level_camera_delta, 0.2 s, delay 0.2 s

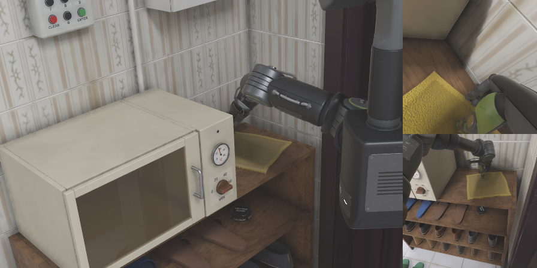R 9 822 1608, 0 100 0, -87 0 49, 36, tips 16 24 114, 25 76 114, 6 77 114, -11 77 111, -28 75 99. Camera 1081, -3 44 90, 100 7 0

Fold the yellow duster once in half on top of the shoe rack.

R500504500500500500499t500500500i500501500m500500500r500500500l500502500
